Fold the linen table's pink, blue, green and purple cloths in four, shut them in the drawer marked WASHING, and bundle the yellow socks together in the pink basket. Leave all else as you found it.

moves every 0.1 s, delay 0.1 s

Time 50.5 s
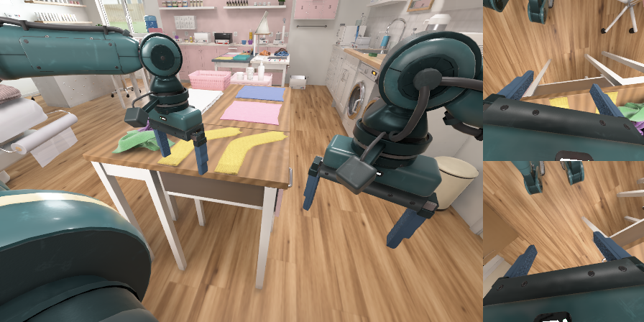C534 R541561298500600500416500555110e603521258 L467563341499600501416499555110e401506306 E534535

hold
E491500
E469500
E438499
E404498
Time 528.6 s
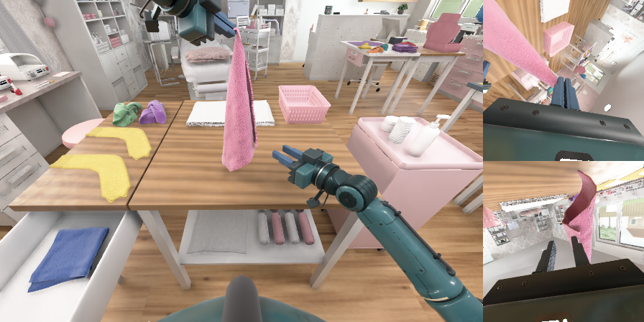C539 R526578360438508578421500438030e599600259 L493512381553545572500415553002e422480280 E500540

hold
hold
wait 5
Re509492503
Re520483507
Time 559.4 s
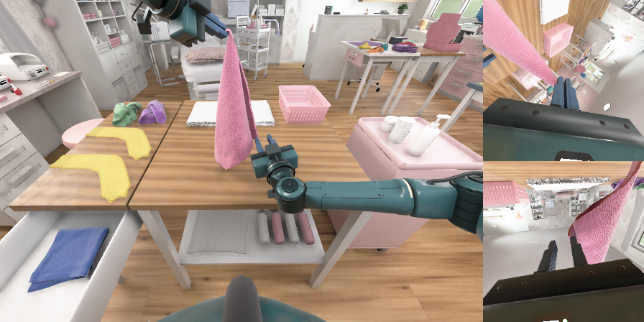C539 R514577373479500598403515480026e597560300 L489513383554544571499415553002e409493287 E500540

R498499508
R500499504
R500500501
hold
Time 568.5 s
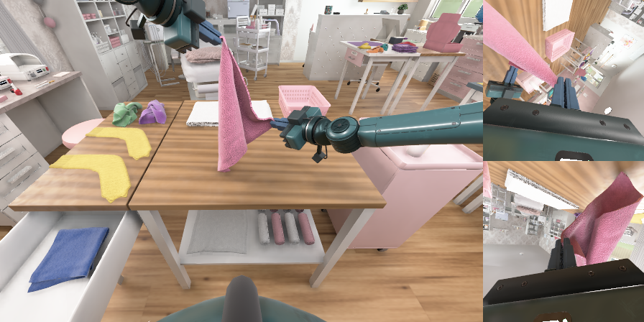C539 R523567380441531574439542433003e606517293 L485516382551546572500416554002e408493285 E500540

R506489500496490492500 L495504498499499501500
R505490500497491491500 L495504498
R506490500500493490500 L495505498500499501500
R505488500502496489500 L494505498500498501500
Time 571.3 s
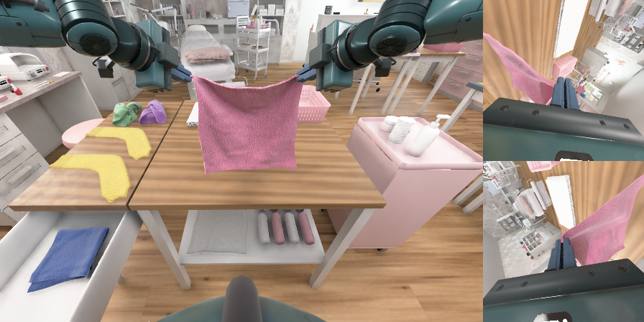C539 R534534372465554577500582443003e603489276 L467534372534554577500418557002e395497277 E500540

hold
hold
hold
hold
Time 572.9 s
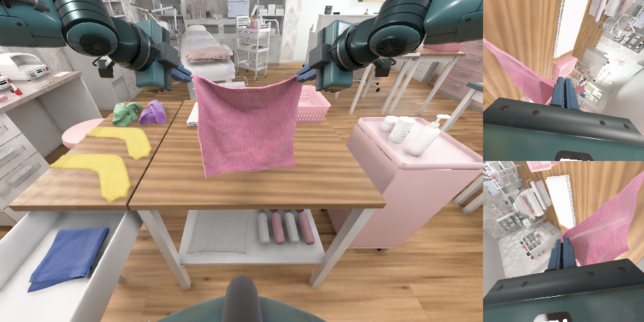C539 R534534372465554577500582443003e603489276 L467534372534554577500418557002e395497278 E500540

hold
hold
hold
hold
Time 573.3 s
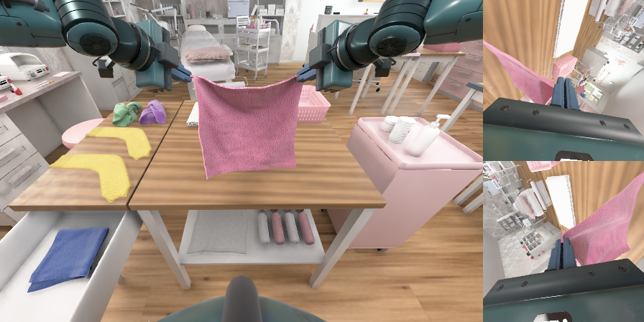C539 R534534372465554577500582443003e603489276 L467534372534554577500418557002e395497278 E500540

hold
hold
hold
hold
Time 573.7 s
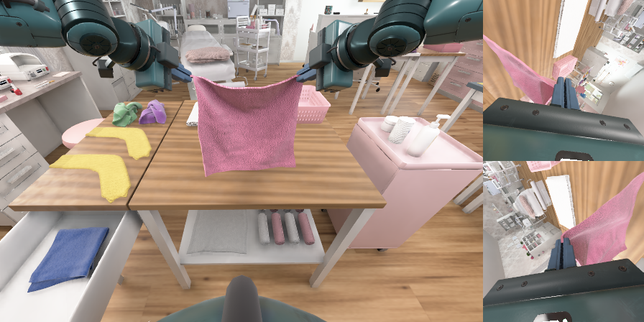C539 R534534372465554577500582443003e603489276 L467534372534554577500418557002e395497278 E500540

hold
hold
hold
hold
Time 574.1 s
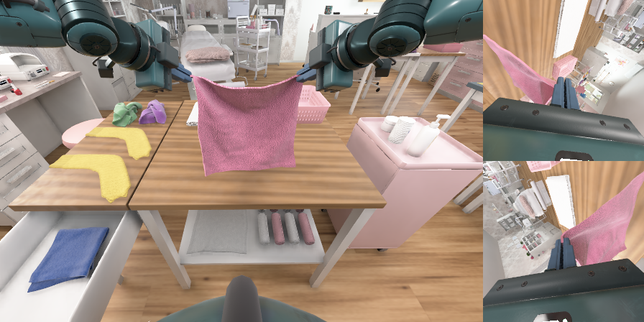C539 R534534372465554577500582443003e603489276 L467534372534554577500418557002e395497278 E500540

hold
hold
hold
hold
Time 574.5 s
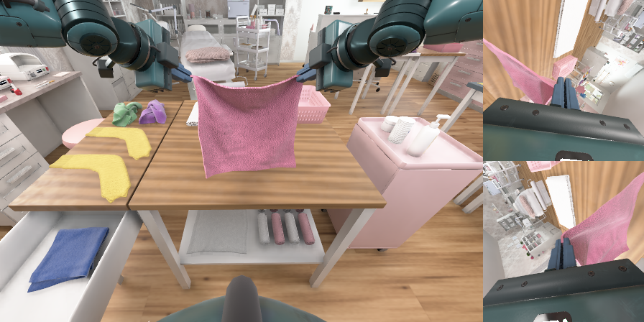C539 R534534372465554577500582443003e603489276 L467534372534554577500418557002e395497278 E500540

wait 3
R500500499 L500500499
R501501493e508505498 L499500493
R502501485e515510495 L497500485499500500500
R503501477e521515492 L496499476e484509489
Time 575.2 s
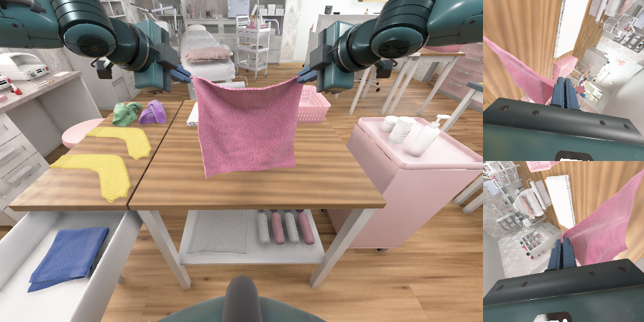C539 R535535369465554577500582443003e607492275 L466534369534554577500418557002e393497276 E500540

R503501471499500500500e524519490 L496499471e481512487
R503502469e524522490 L495500469
R503503469e522522490 L496500468499500500500
R503504469 L497499469
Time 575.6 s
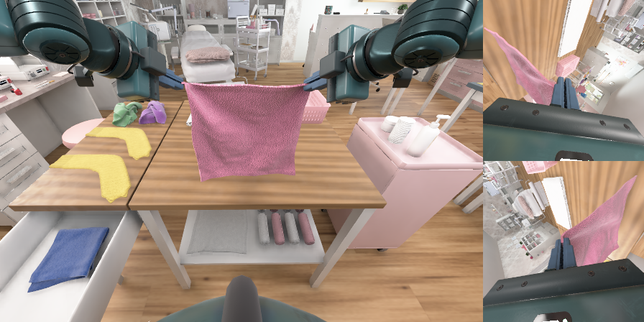C539 R536535356465554576500582442003e616500271 L465534356534554577500419558002e386500269 E500540

R502506469499500500500 L497500469498500501500
R500508470498500500500 L498505470
R500512471 L499509471498500500500
R499517474498500500500 L499515474498500500500
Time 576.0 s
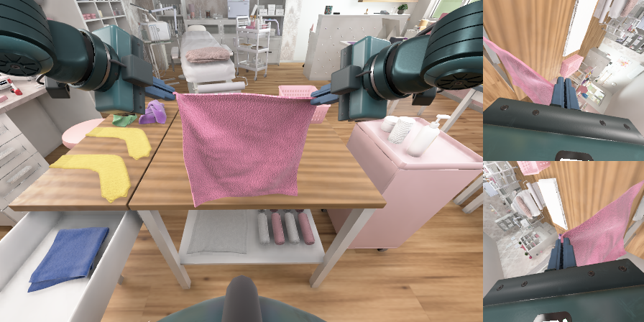C539 R537539343465555576500581441003e622504266 L464535343534556576500420560002e381503263 E500540

R499521478498500500500 L500521478498500500500
R500525487497500500500 L500527487497500500500e496506499
R500528497497499500500 L500529497497500500500e499504504
R500527510497499500500 L500527509497500500500
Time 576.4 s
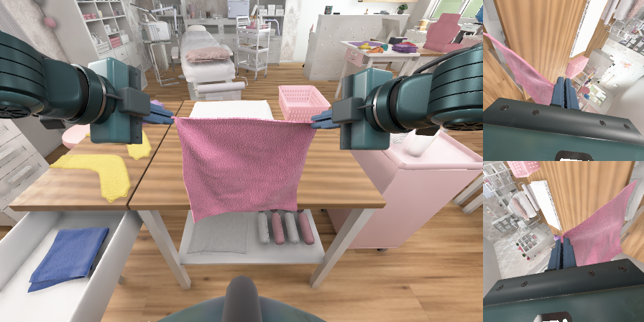C539 R537549338465558574500579438003e624508266 L464546337534558574500422562002e379506262 E500540

R501524519497500499500e496509517 L500523519497500500500
R501520525 L500519525497500500500e505509519
R501517527498500500500 L500517527498500500500e506511520
R501515527498500500500 L500515527498500500500
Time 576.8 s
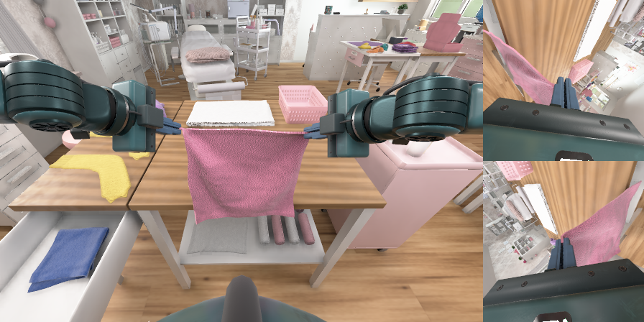C539 R537558347465561571500576435003e621511273 L464555347534561571500424565002e382509270 E500540

R501514527498500500500 L500513528
R501514528 L500514528498500500500
R500514529499500500500 L500514528
R500514529498500500500 L500513529498500500500
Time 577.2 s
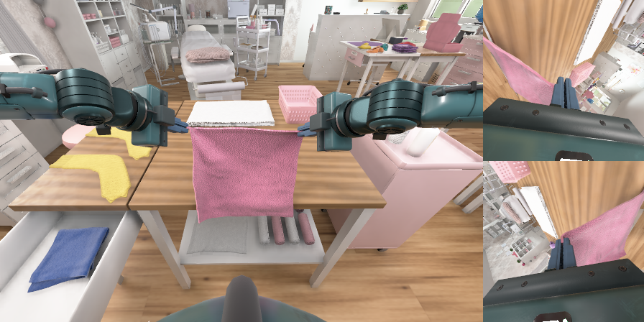C539 R537564359465562570500575433003e617512280 L464561359534563569500426567002e386510277 E500540

R501513528 L500513529
R501513528498500500500 L500514528499499500500e514501517
R501514527 L500514527498499500500
R501515527499500499500e488508516 L500514528
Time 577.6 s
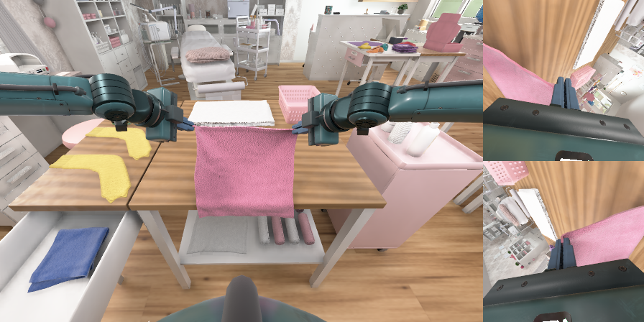C539 R536570372465564568500573431003e611514287 L464567371534565568500428569002e392511285 E500540

R501516526499500499500e489513516 L500516528499500500500
R501516526499500500500 L500516527
R501516527 L500516527499500500500
R501516526499500500500 L500516527
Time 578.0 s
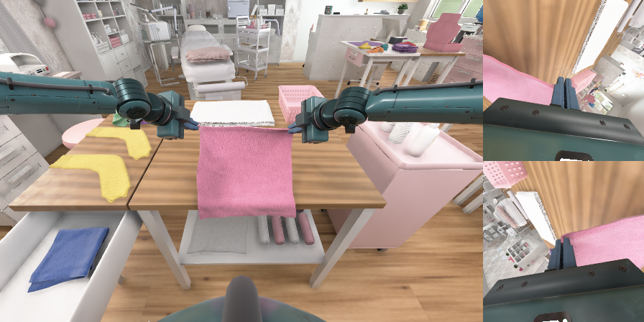C539 R536577383465565567500572430003e606518294 L464574383534566567500429570002e398515292 E500540

R501516526 L500516527
R501515526 L500516527
R501515527 L500516527500499499500e517514515
R500515527 L500516527499499499500
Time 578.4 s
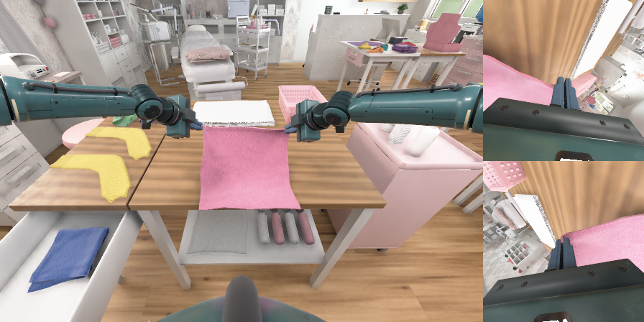C539 R536583395465566566500571430003e599524301 L464581394534567566500429571002e405521299 E500540

R501516526499501499500 L499516528
R501516526 L499516528
R501515527499500500500 L500515528
R501515527 L500515528500500500500
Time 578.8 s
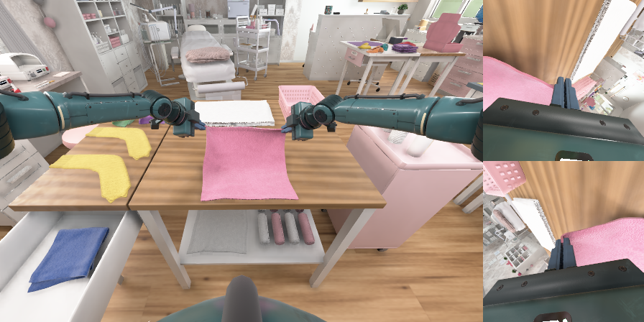C539 R536590406465567566500570429003e590533306 L464587406534567566500430572002e413532305 E500540

R501515525 L499515527
R501512520500500499500 L499512522
R501508514 L499508515500499500500
R501503507 L499504507
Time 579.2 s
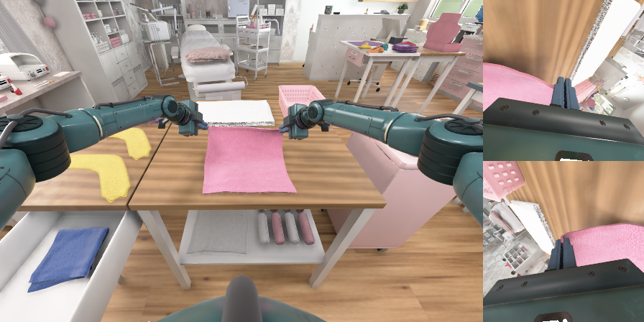C539 R536595415465567565501570428003e581543310 L464593415534567565500431572002e423542309 E500540

R500501502
L499499501500500501500
hold
hold
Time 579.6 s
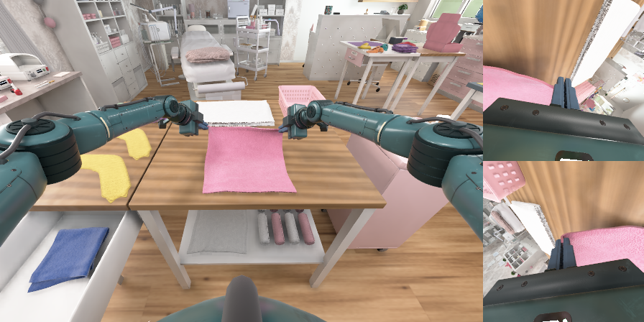C539 R536595416465567566501570429003e580544310 L464593416534568565500431572002e424543309 E500540

R501500500
hold
R501499498 L501499497
R502497494 L503497493
R504495489 L504495487501500500500e485484497
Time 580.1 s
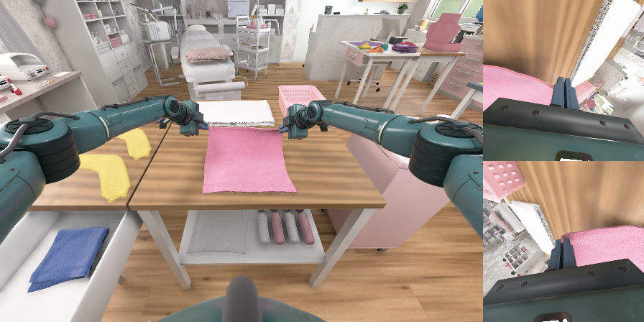C539 R536595414465567566501570429003e582542309 L465592415534568565500431572002e422541309 E500540

R506494485501500500500 L506495482
R505494482 L507495478501500500500
R504495480501500500500e520478490 L506496477501500500500
R503496480501500500500 L504497477501500500500
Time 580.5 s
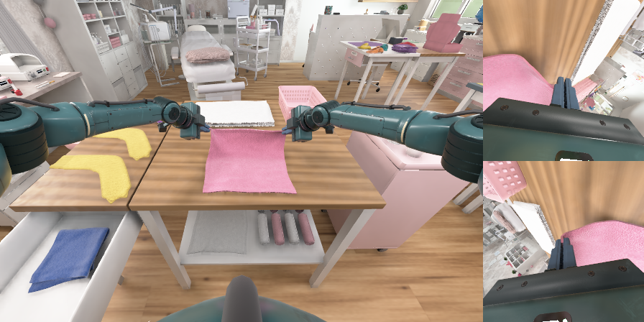C539 R539593407466566567500571430003e591535306 L467591406534566567500429570002e415532306 E500540

R502498480501500500500 L503499477501500499500
R500500479501500500500 L502500477502500499500e484491492
R500502478502500500500e516493490 L501502476502500500500e480502491
R499502479503500500500e518502489 L500503477503500500500e478508490
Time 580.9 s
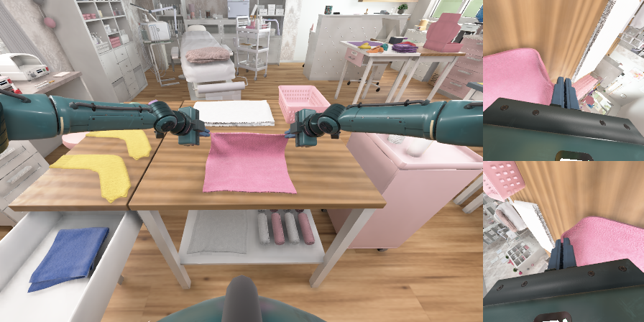C539 R539592398466564569500573432003e597529302 L468591396534564569500427568002e408528302 E500540

R499504479503500500500 L500503478503500500500e480509490
R498504479503500500500 L500503478503500500500e482508490
R499505479503500500500 L500504477503500500500
R499505480503500500500 L500505478503500500500
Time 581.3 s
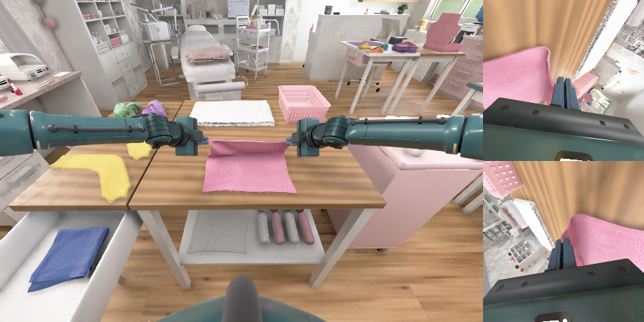C539 R539594389466561571500576435003e605533298 L468592387534561572500424565002e400532298 E500540

R499505480503500500500 L499505479503500500500
R499506480503500500500 L499506479503500500500
R500506480503500500500 L499507479503500500500
R500508480503500500500 L500509479503500500500
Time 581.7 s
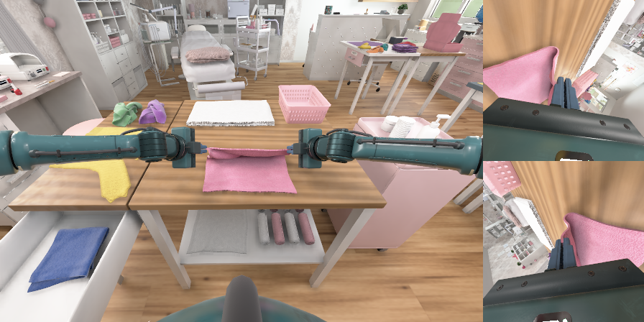C539 R539596380466558574500579438003e611539293 L468594377534557575500421561002e393538293 E500540

R500510480503499500500 L500510480503500500500
R499511481503499500500 L499511481503500500500
R499511482503500500500 L499512481503500500500
R500511484503500500500 L500511483
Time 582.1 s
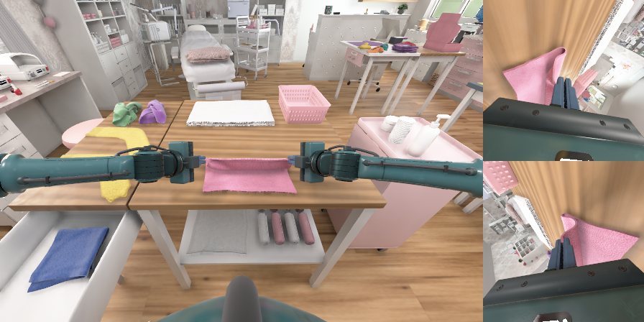C539 R539600372466555576500581442003e615546288 L468599369534554577500418558002e389545289 E500540

R500509488502500500500 L500508488502500500500
R500505493 L500505493
L500503497
R500501499
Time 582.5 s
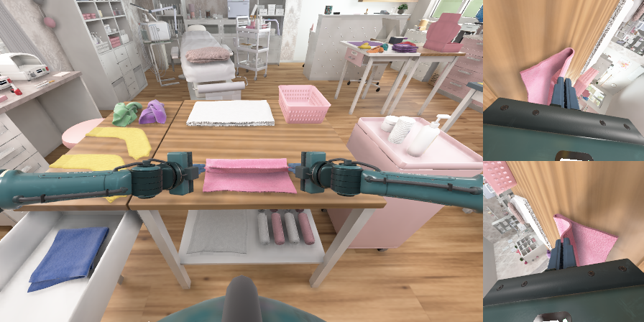C539 R539603369466553577500582443003e617548286 L469601365534552578500417556002e388548287 E500540

hold
hold
hold
R500502497501500500500 L500502498
R500504493 L499505495501500500500
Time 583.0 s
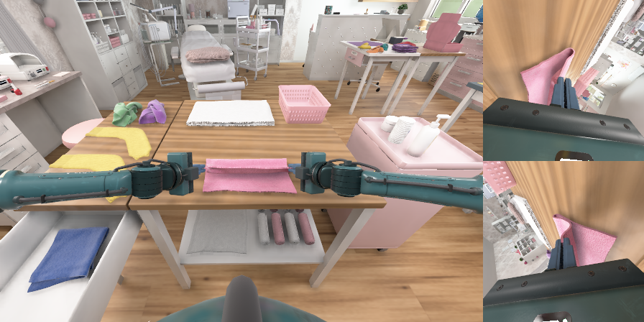C539 R539603368466553578500583444003e617549286 L469602365534553578500417556002e388548287 E500540

R500507490501500500500 L499508492
R500508488502500499500 L499509490501499500500
R500509487 L499511489501499501500
R500510487502500500500 L498511489502500501500
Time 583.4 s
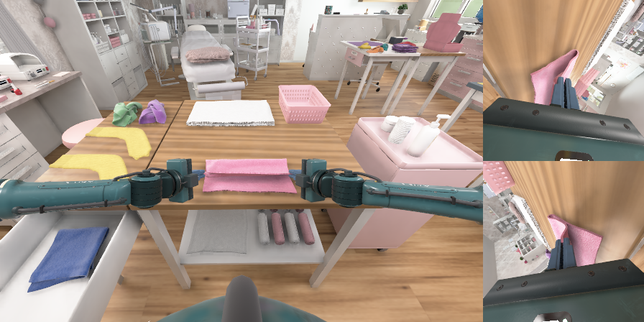C539 R539606363466552579500584445003e618552283 L468606361533552579500416555002e387552285 E500540

R501510487 L498511489
R501510487502499500500 L499511489501500500500
R501507490 L499509492501500500500
R500505493e501501498 L499507495
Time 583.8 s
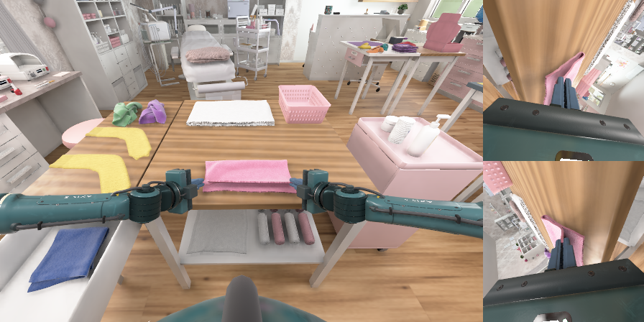C539 R539610358465550579500585447003e620556280 L468610357534550580500415553002e386555283 E500540

R500503497 L499504498501500500500
L499501499
hold
hold
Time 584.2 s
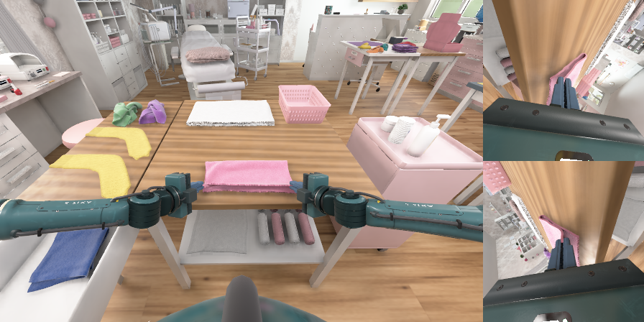C539 R539611357465550579500585447003e620556280 L468611356534550580500415553002e386556282 E500540

R500500500500501500515 L500500500500500500516
hold
R500500500500500500500
hold
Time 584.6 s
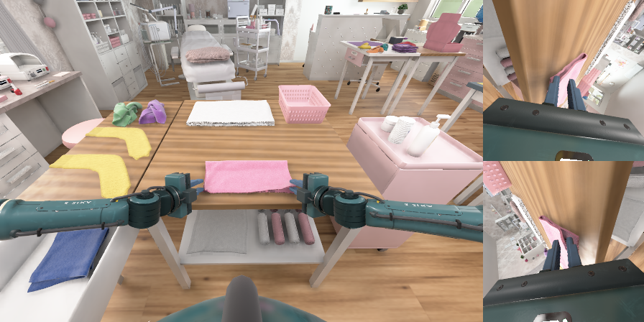C539 R539611357466550580500585447018e620556280 L468611356534550580500415553018e386556282 E500540

hold
hold
R502498496 L499498496
R503496492 L497496492e496494497
R505493488 L495493488
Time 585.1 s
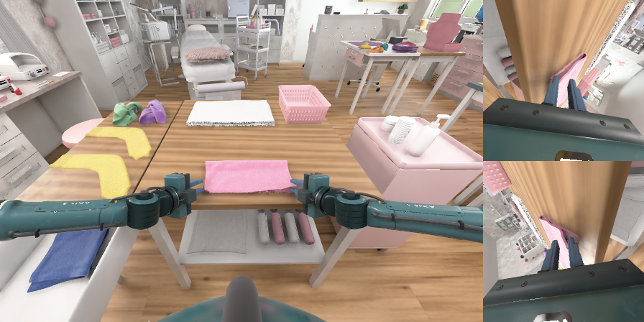C539 R540610356466550580500585447018e621555279 L467610354534550580500415553018e385555281 E500540

R505491485 L494491486
R506489485500499500500 L493490485
R506488486 L493489486
R505487487 L494487487
